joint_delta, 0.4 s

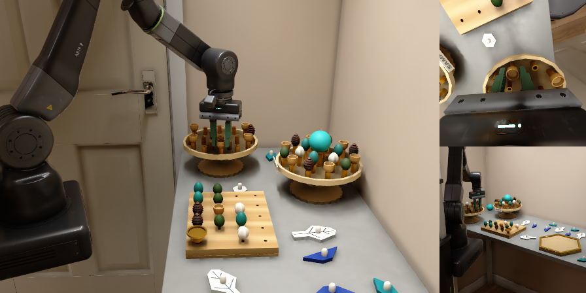R joints -16 41 86 0 53 -38, 563 72 126, 0 0 -100, -81 59 0, 28. Torso joints 469. Base. Camera 149 -915 559, 35 85 -39, 92 -39 -1

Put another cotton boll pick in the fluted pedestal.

R501492497501511499512 B500500500
